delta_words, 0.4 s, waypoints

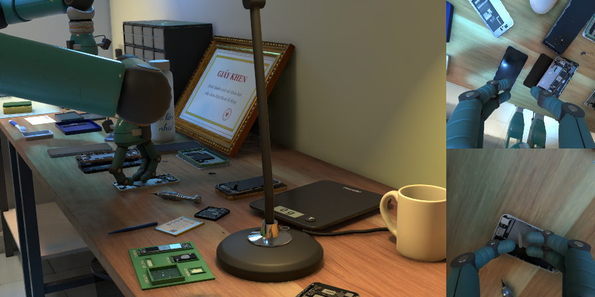R -193 386 1235, 0 100 -1, 57 0 82, 14, tips 0 -17 130, 12 15 130, -12 15 130. L -346 235 1519, 0 100 0, 73 0 -69, 32, tips 0 25 145, 12 -24 146, -12 -24 147. Base. Camera 391, -1 25 97, 100 2 0

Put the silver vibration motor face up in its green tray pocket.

R down 6 tipaway 0 open 1t500500500i500500501m500500500 L right 0 open 1t500500500i500500500m500500500
